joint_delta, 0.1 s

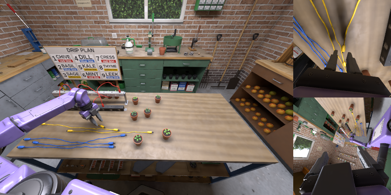R joints 153 83 94 89 98 131 -97, 310 -367 561, 37 78 -51, -89 14 -44, 94. L joints 81 92 93 108 72 101 60, 403 423 65, -6 -25 -97, 97 -23 0, 30. Torso joints 707. Base. Head 15 42. Camera 131 22 610, 72 19 -67, 26 -97 0

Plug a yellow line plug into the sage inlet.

L496500493503507480513491 B500500500
